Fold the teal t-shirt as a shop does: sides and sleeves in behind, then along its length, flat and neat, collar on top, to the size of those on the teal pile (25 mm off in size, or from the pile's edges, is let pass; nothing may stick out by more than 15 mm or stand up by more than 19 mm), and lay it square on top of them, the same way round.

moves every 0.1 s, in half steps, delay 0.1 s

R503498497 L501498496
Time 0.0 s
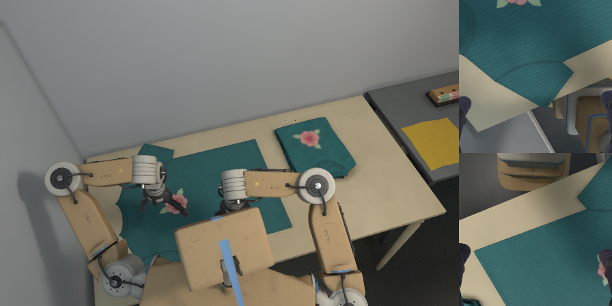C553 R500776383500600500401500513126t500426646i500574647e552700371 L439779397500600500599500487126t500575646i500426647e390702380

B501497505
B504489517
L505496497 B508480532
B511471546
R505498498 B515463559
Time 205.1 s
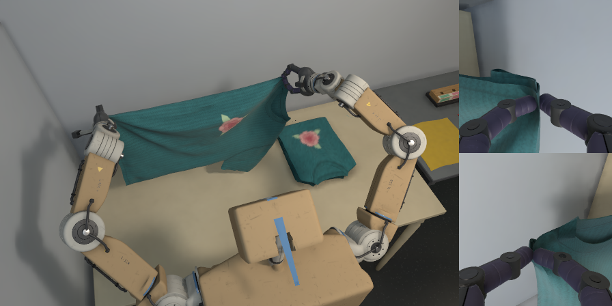C553 R544716493449548571514587452000t500490644i500505643e617701407 L396716449468550581486413548000t500510644i500494642e412697342

R488500540513500504500 L487500540513500504500
R488500542513502504500 L486500542513500504500
R489500545515500504500 L485500544515500504500
R489500547517500505500 L485500544515500504500
R489500547517500505500 L485498546515500504500
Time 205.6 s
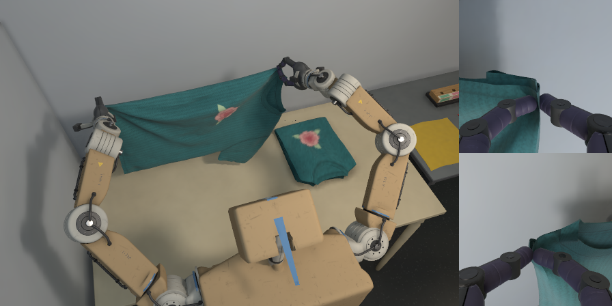C553 R541716505447537576511592463000t500490644i500505643e613706412 L392716462466538586489408537000t500510644i500494642e411702348

R489500545515500506500 L485498546517500505500
R489500545515500506500 L485500544517500505500
R487498544515500504500 L486500542515500504500
R488498540513500504500 L487498540515500504500
R491498537513500504500 L488498536513500504500
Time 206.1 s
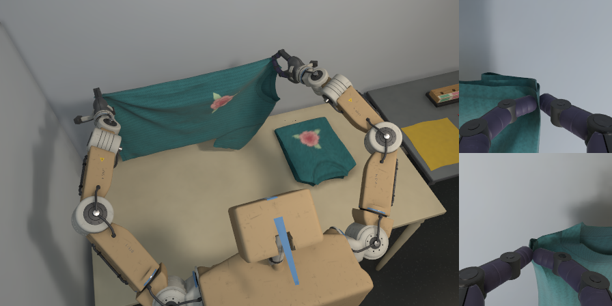C553 R537716519446525580508597476000t500490644i500505643e607712418 L387717475465525590493403525000t500510644i500494642e412708357

R493498533513502504500 L489498532512500503500
R494500529512502503500 L492498527512500503500
R493500523510500503500 L493500523510500503500
R495498517508500502500 L495500517508500502500
R497498512506500502500 L497498512506500502500
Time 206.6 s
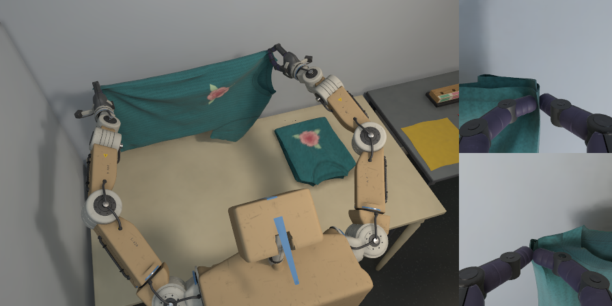C553 R535717528445516582505599485000t500490644i500505643e600717421 L384717484464516592495401516000t500510644i500494642e415713363

R498498506503500503500 L496496505504500501500
L500496500
R503496497 L503498497502500501500
hold
hold
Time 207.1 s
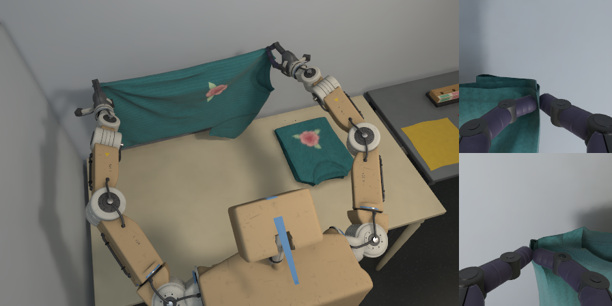C553 R534717530445513583504599487000t500490644i500505643e598718422 L383717486464514592496401513000t500510644i500494642e415715365

hold
hold
R504498493
L502496494
hold
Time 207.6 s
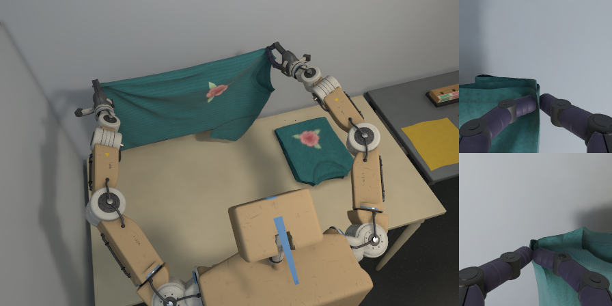C553 R534717530445513583504599486000t500490644i500505643e599718422 L383717486464514592496401513000t500510644i500494642e415715365

hold
hold
hold
hold
hold
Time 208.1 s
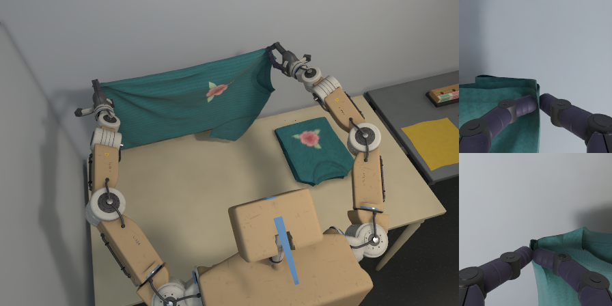C553 R534717530445513583504599486000t500490644i500505643e599718422 L383717486464514592496401513000t500510644i500494642e415714365

hold
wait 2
R502510494 L504510495
R502522492498500499500 L504522493498500499500
R502530492i500469479 L502530492496500499500
R504530493498500499500 L500528492
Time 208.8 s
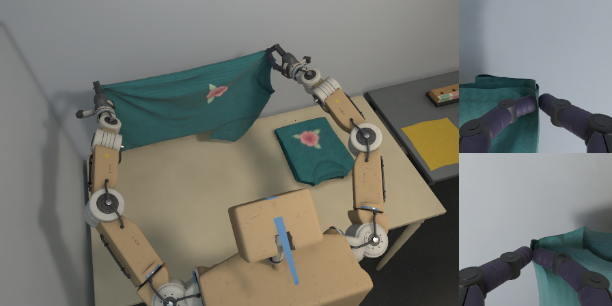C553 R534720530445514582504599486000t500490644i500505643e601720422 L384720486464515592496401514000t500510644i500494642e413716364

R505530491496502499500 L503530490498500499500
R504528487496500499500 L506528487496500499500
R506528479492500498500 L506526479492500498500
R511524470488500497500 L510524472488500497500e496490491
R513520460487500496500 L512522460487500496500
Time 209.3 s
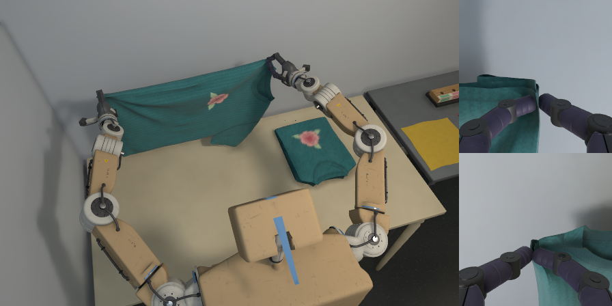C553 R535729527446519582506598481000t500490644i500505643e607721422 L384729483464520591494402519000t500510644i500494642e410716360

R514520452487500496500e524484488 L514520452485500496500
R514524452485500496500 L514522452485500496500
R515526454483500495500 L513526454485500496500
R515528456483500495500 L513528456483500495500
R513530456483498495500 L513528456483500495500
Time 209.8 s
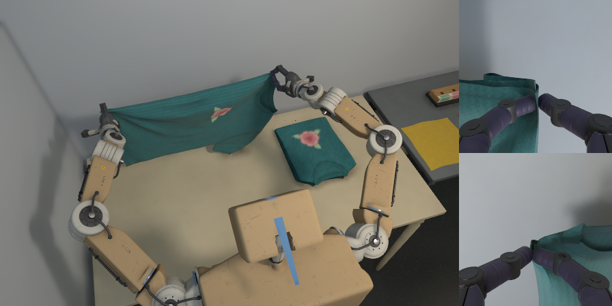C553 R539737515447532579509594467000t500490644i500505643e615717418 L388737471465533588491406532000t500510644i500494642e406712352

R513530456483498495500 L515530456483500495500
R513532456483500493500 L513532456483500495500
R513532456483500493500 L513532456481500494500
R513530456483500495500 L513530456483500495500
R515530456485500496500 L513530456483500495500
